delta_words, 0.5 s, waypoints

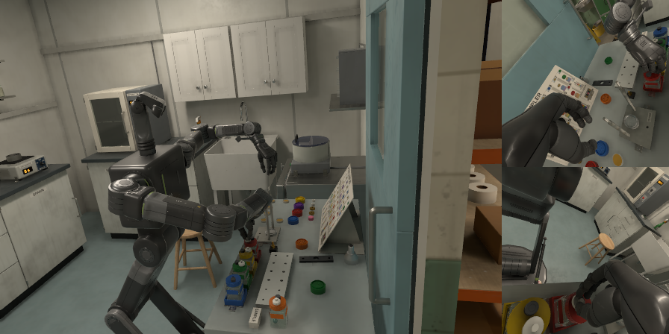R -95 750 1317, 0 100 0, -65 0 76, 8, tips 15 33 124, 24 54 126, 7 59 125, -10 40 66, -21 39 60. L 19 564 1593, 0 100 0, -60 0 80, 27, tips 15 -26 125, 24 -67 125, 6 -68 125, -10 -40 66, -21 -39 60. Base. Camera 867, -3 32 95, 99 10 0

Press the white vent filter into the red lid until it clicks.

R left 3 down 18 near 1 tipaway 0 close 8t501513497i499497498m499494498r500500496l501501496 L left 1 open 1t500500500m500500500r500500500l500500500 B500500500
